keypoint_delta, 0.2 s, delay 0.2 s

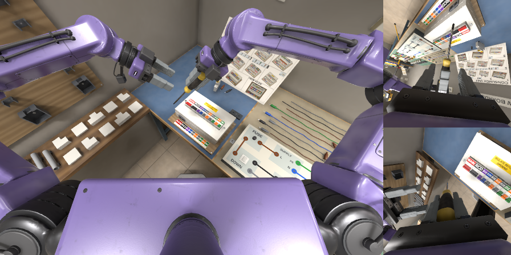R 5 348 348, -59 80 -2, 80 59 0, 30. L -77 327 347, 77 64 0, 0 0 100, 56. Base. Head 0 64. Camera 618, 0 90 44, 100 0 0

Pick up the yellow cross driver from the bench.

R510488501526519496478483496 L500500500500499500500499500 B500500500
